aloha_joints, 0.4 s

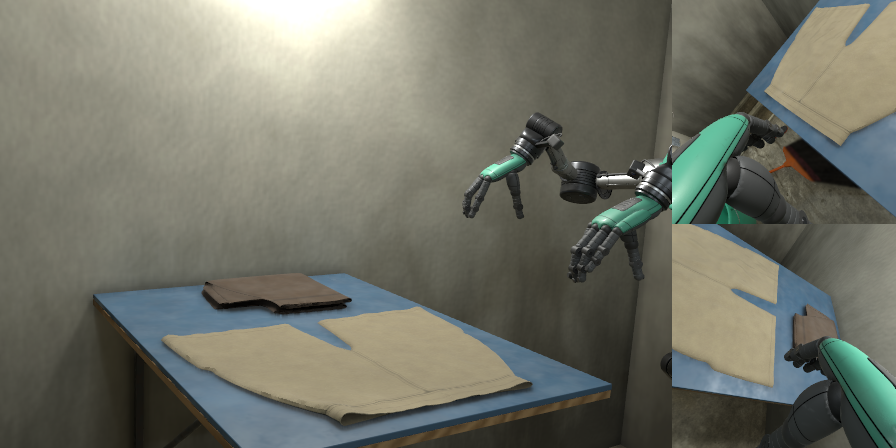R joints 76 58 -48 112 -120 89 -137, 534 -232 1054, 0 0 -100, 100 0 0, 96, tips 15 -12 123, 21 106 124, 4 106 125, -13 107 122, -28 104 102. L joints 57 49 -31 117 48 -97 41, 520 221 1020, 0 0 -100, -100 0 0, 96, tips 15 12 123, 21 -106 124, 4 -106 125, -12 -107 122, -28 -104 102. Torso joints 237. Base. Camera 1191 1322 1270, -18 -97 -15, -98 18 5
[0.998, 0.847, -0.546, 2.046, 0.839, -1.694, 0.713, 1.00, 0.015, 0.012, 0.123, 0.021, -0.106, 0.124, 0.004, -0.106, 0.125, -0.012, -0.107, 0.122, -0.028, -0.104, 0.102, 1.319, 1.014, -0.839, 1.960, -2.089, 1.559, -2.385, 1.00, 0.015, -0.012, 0.123, 0.021, 0.106, 0.124, 0.004, 0.106, 0.125, -0.013, 0.107, 0.122, -0.028, 0.104, 0.102, 0.237, 0.000, 0.000, 0.000]

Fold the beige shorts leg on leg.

[0.999, 0.844, -0.548, 2.042, 0.837, -1.693, 0.711, 1.00, 0.015, 0.012, 0.123, 0.021, -0.106, 0.124, 0.004, -0.106, 0.125, -0.012, -0.107, 0.122, -0.028, -0.104, 0.102, 1.318, 1.012, -0.840, 1.956, -2.089, 1.557, -2.388, 1.00, 0.015, -0.012, 0.123, 0.021, 0.106, 0.124, 0.004, 0.106, 0.125, -0.013, 0.107, 0.122, -0.028, 0.104, 0.102, 0.237, 0.048, -0.071, 0.097]
